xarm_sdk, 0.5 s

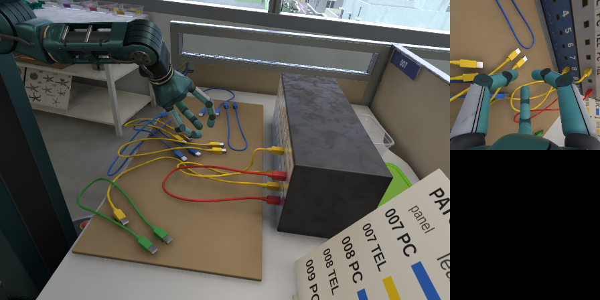R 399 64 92, 60 4 -80, 47 -83 30, 29, tips 0 -23 153, 19 11 153, -19 11 153. Base. Camera 474 -535 442, -2 82 -57, 100 7 7
arm.set_servo_cartesian([399.1, 64.2, 91.8, 159.3, -30.9, 40.5])
arm.set_gripper_position(165)
arm.move_thumb(0.0, -23.0, 152.8)
arm.move_index(19.5, 11.2, 152.7)
arm.move_middle(-19.4, 11.2, 152.5)
base.move(0.0, 0.0, 0.0)

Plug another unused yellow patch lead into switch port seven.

arm.set_servo_cartesian([394.6, 70.7, 82.7, 159.8, -30.5, 40.8])
arm.move_index(19.6, 11.2, 152.7)
arm.move_middle(-19.6, 11.1, 152.5)
